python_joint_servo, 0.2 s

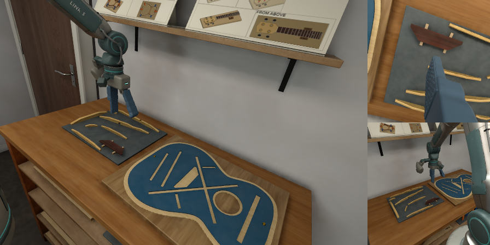R joints 15 24 104 0 52 -15, 534 -136 204, 0 0 -100, 0 100 0, 90. Torso joints 273. Base. Camera 73 -671 548, 79 39 -47, 51 -85 14
arm.servo_j([0.264, 0.415, 1.822, 0.001, 0.905, -0.265])
arm.gripper.move(0.090)
torso.move(0.273)
base.move(0.000, 0.000, 0.000)

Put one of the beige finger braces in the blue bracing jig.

arm.servo_j([0.259, 0.415, 1.825, 0.001, 0.902, -0.243])
arm.gripper.move(0.062)
